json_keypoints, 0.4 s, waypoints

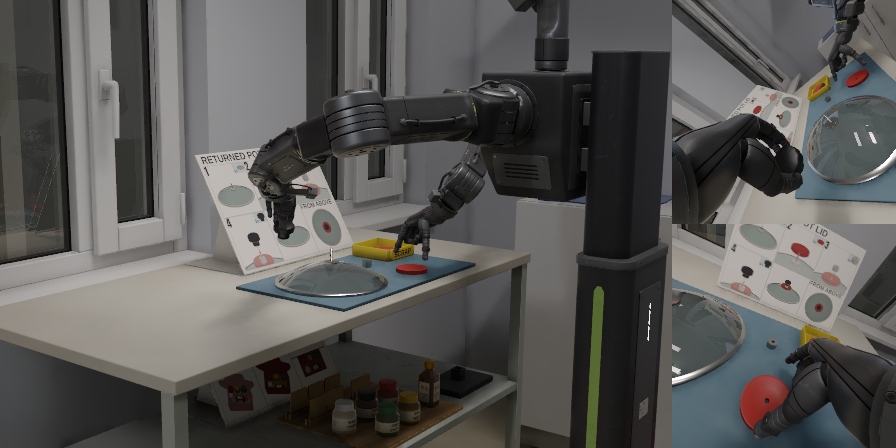R 403 -58 53, 8 29 -95, 97 -22 1, 57, tips 13 -8 104, 13 86 105, 5 37 62, -8 34 55, -18 33 50. L 476 293 156, 24 -24 -94, -46 82 -33, 34, tips 13 -17 104, 18 -63 106, 3 -64 105, -10 -58 103, -23 -59 92. Base. Camera -732 1701 494, 60 -78 -18, -79 -61 0
{"right": {"points": [393.5, -93.4, 167.8, 365.8, -49.9, 52.9, 440.7, -67.0, 54.0], "thumb": [13.0, -8.0, 103.7], "index": [13.0, 86.2, 104.8], "middle": [5.1, 36.7, 62.4], "ring": [-8.2, 33.8, 55.3], "little": [-17.7, 32.6, 49.8]}, "left": {"points": [447.0, 321.6, 268.9, 463.7, 314.9, 147.2, 488.7, 270.2, 165.3], "thumb": [12.9, -16.7, 104.2], "index": [17.8, -63.4, 105.5], "middle": [3.1, -64.0, 105.2], "ring": [-10.4, -57.8, 102.6], "little": [-22.8, -59.3, 91.7]}, "base": [0.0, 0.0, 0.000]}

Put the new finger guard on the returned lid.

{"right": {"points": [385.7, -89.6, 135.6, 357.0, -46.2, 20.8, 432.6, -62.7, 21.7], "thumb": [13.0, -10.0, 103.7], "index": [13.0, 88.2, 103.8], "ring": [-8.2, 34.0, 55.4], "little": [-18.0, 33.1, 49.3]}, "left": {"points": [447.0, 321.5, 269.0, 467.1, 308.6, 149.8, 485.2, 276.2, 162.9], "thumb": [13.4, -30.7, 101.3], "index": [17.3, -54.6, 104.2], "middle": [3.6, -57.2, 103.4], "little": [-22.7, -59.1, 91.7]}, "base": [-0.1, 0.2, 0.000]}
